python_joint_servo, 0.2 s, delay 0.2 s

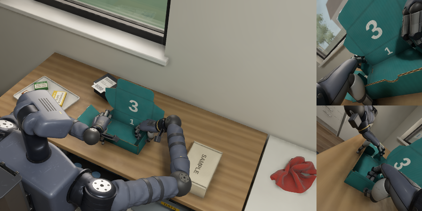R joints 68 34 -70 75 111 -67 -64, 568 -87 826, -1 16 -99, -6 99 16, 25, tips 15 29 123, 24 68 125, 6 69 124, -10 41 61, -21 40 55. L joints 60 27 -87 117 1 -108 99, 523 97 813, 37 14 -92, -85 -34 -40, 96, tips 15 25 115, 21 -117 117, 6 -130 112, -14 -114 117, -28 -110 98. Torso joints 602. Base. Camera -409 -649 2160, 64 33 -70, 52 -85 8
right.servo_j([1.179, 0.593, -1.229, 1.312, 1.931, -1.174, -1.113])
right.gripper.move(0.025)
right.move_thumb(0.015, 0.029, 0.123)
right.move_index(0.024, 0.068, 0.125)
right.move_middle(0.006, 0.069, 0.124)
right.move_ring(-0.010, 0.041, 0.061)
right.move_little(-0.021, 0.040, 0.055)
left.servo_j([1.041, 0.472, -1.526, 2.035, 0.026, -1.887, 1.722])
left.gripper.move(0.096)
left.move_thumb(0.015, 0.025, 0.115)
left.move_index(0.021, -0.117, 0.117)
left.move_middle(0.006, -0.130, 0.112)
left.move_ring(-0.014, -0.114, 0.117)
left.move_little(-0.028, -0.110, 0.098)
torso.move(0.602)
base.move(0.000, 0.000, 0.000)

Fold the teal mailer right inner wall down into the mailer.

right.servo_j([1.116, 0.613, -1.180, 1.265, 2.050, -1.162, -1.247])
right.gripper.move(0.007)
right.move_thumb(0.016, 0.036, 0.123)
right.move_index(0.023, 0.062, 0.124)
right.move_middle(0.006, 0.063, 0.124)
right.move_ring(-0.010, 0.041, 0.059)
right.move_little(-0.021, 0.040, 0.053)
left.servo_j([1.035, 0.471, -1.515, 2.021, 0.051, -1.876, 1.720])
left.move_thumb(0.015, 0.027, 0.114)
left.move_middle(0.004, -0.120, 0.117)
left.move_ring(-0.013, -0.113, 0.118)
left.move_little(-0.028, -0.111, 0.098)
torso.move(0.601)
